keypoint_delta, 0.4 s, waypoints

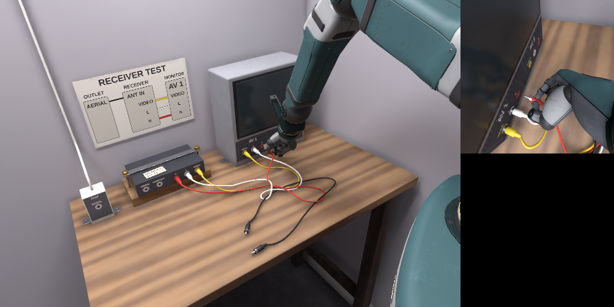R 78 530 863, -70 67 26, 71 58 41, 0, tips 18 35 107, 19 55 108, 6 45 63. Camera 568, -4 52 86, 100 8 0

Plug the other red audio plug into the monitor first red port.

R500501501497497498503502502t501509495i502491495m500500500
